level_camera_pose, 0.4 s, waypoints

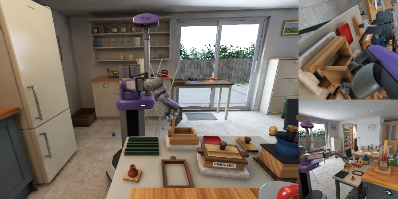R 118 335 690, -11 85 -52, 99 11 -4, 8, tips 14 34 122, 23 57 121, 6 57 122, -8 29 65, -16 31 56. Base. Camera 458, -1 28 96, 100 2 0
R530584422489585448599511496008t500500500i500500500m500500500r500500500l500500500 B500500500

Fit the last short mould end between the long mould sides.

R531586422481584449598520497000t501511496i499495498m500494497r500500498l500500501
